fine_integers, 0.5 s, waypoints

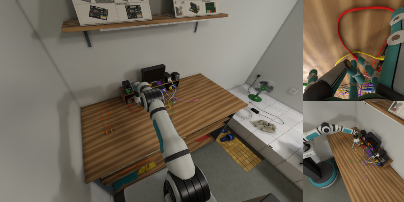R 796 -80 36, 10 -14 -98, 60 -78 17, 26, tips 0 28 100, 111 -37 130, 11 16 148, -9 12 145, -112 -36 130. Base. Camera 20 153 835, 67 -30 -68, -41 -91 0
79584,-8026,3619,28174,9490,748,2555,0,2830,10040,11116,-3661,12986,1108,1550,14784,-889,1206,14515,-11164,-3577,12974,0,0,0

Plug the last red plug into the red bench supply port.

79585,-8026,3622,28173,9490,748,3534,0,2813,9980,11142,-3678,12961,1408,2025,14673,-1410,1986,14610,-11196,-3579,12947,-5,1,1
